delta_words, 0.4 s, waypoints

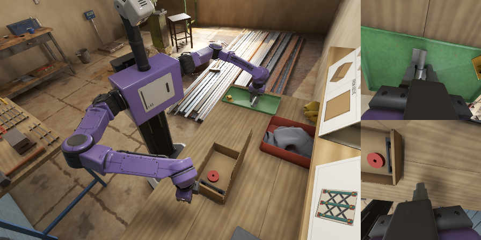R -55 678 249, 0 100 0, -23 0 -97, 0. L 410 791 909, 0 100 0, -83 0 55, 31. Base. Camera 815, -9 71 70, 99 13 0

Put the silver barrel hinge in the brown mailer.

R right 0 open 1 L down 5 close 31
